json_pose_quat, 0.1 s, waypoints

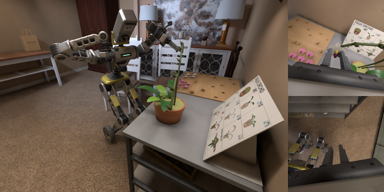R 303 -279 978, 14 0 -99, 49 -87 7, 19. L 573 66 1113, 72 39 -58, 50 -87 3, 26. Base. Camera 1086 -712 1244, -64 61 -46, 69 73 0
{"right": {"position": [0.303, -0.279, 0.978], "rotation": [0.019, 0.964, 0.256, 0.070], "gripper": 0.019}, "left": {"position": [0.573, 0.066, 1.113], "rotation": [0.106, -0.857, -0.234, -0.446], "gripper": 0.026}, "base": [0.000, 0.000, 0.000]}

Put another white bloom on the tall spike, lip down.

{"right": {"position": [0.303, -0.278, 0.979], "rotation": [0.017, 0.964, 0.256, 0.072]}, "left": {"position": [0.563, 0.062, 1.118], "rotation": [0.107, -0.860, -0.236, -0.440]}}
